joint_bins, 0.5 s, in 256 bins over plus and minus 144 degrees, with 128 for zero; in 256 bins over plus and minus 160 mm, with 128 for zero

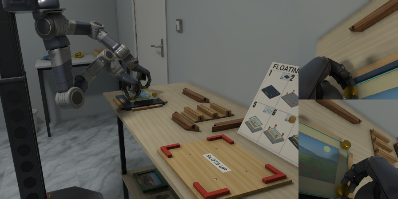R joints 37 11 -75 109 -20 -92 55, 424 -99 61, 0 0 -100, 94 -34 0, 13, tips 11 33 123, 24 64 125, 5 58 123, -10 43 56, -22 42 51. L joints 23 78 -112 86 38 -66 95, 551 83 62, 0 1 -100, -98 -19 0, 17, tips 17 -33 123, 23 -64 125, 5 -66 124, -10 -40 63, -21 -39 57. Torso joints 635. Base. Camera 46 -1469 463, 31 91 -28, 94 -34 -5

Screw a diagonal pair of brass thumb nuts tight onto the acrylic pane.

128 128 128 128 128 128 128 0 128 128 128 128 128 128 128 128 128 128 128 128 128 128 128 134 135 121 128 140 157 96 0 126 129 128 128 128 129 128 128 129 128 128 125 128 127 125 127 128 128 128
